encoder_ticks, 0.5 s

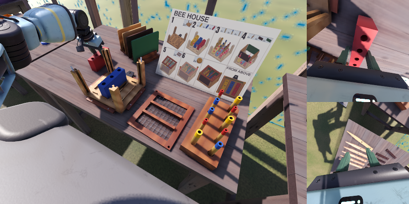R joints 145 66 -89 106 -72 111 -86, 440 -369 297, -1 0 -100, 77 63 -1, 48. L joints 120 54 -110 42 107 -62 -9, 633 613 57, 29 3 -96, -10 99 0, 48. Torso joints 382. Base. Head 29 52. Camera 190 36 478, 55 30 -78, 48 -88 0
3699,2794,1038,3250,1231,3316,1074,48,3418,2666,801,2528,3262,1346,1951,48,382,0,0,2048,2374,2634

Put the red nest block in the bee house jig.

3698,2794,1038,3250,1231,3315,1074,48,3418,2666,801,2529,3262,1346,1951,26,382,0,0,2048,2374,2634
